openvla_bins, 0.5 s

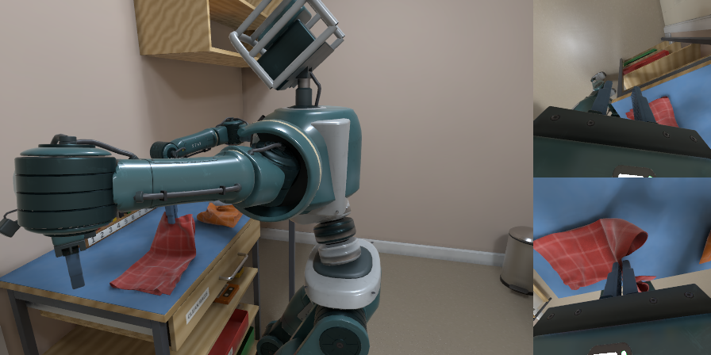R -287 127 1002, 4 96 29, 29 -29 91, 5. L -369 192 635, 2 96 28, -56 -22 80, 34. Base. Camera 1303, -2 -96 -27

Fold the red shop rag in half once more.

113 135 79 144 129 122 10 128 128 128 128 128 128 79 128 128 128
